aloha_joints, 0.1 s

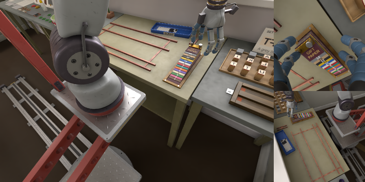R joints 25 25 119 0 35 104, 730 -200 865, 1 -1 -100, -63 -78 0, 89, tips 18 -54 147, 18 51 146, -18 50 146, -18 -52 146. Torso joints 351. Base. Camera 175 -313 1225, 43 44 -78, 60 -79 -11
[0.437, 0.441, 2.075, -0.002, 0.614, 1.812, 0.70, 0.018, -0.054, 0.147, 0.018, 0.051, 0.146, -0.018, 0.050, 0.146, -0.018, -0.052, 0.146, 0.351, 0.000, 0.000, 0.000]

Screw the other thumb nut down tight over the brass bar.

[0.449, 0.443, 2.071, 0.003, 0.626, 1.290, 0.57, 0.018, -0.046, 0.147, 0.018, 0.040, 0.140, -0.018, 0.039, 0.140, -0.018, -0.053, 0.146, 0.351, 0.000, 0.000, 0.000]
